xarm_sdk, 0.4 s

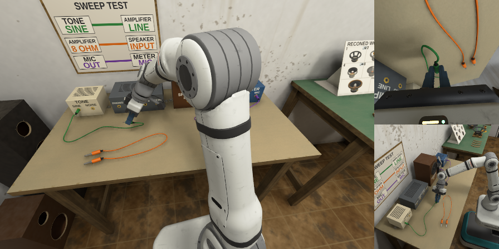R 536 258 897, 3 52 -85, -95 27 14, 11. Base. Camera 4 131 1331, 71 -17 -68, -23 -97 0
arm.set_servo_cartesian([536.4, 258.3, 896.8, 171.0, 30.3, -110.6])
arm.set_gripper_position(81)
base.move(0.0, 0.0, 0.0)

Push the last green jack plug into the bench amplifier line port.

arm.set_servo_cartesian([567.5, 266.7, 894.2, 168.7, 29.9, -143.3])
arm.set_gripper_position(0)
base.move(-0.1, 0.0, 0.0)
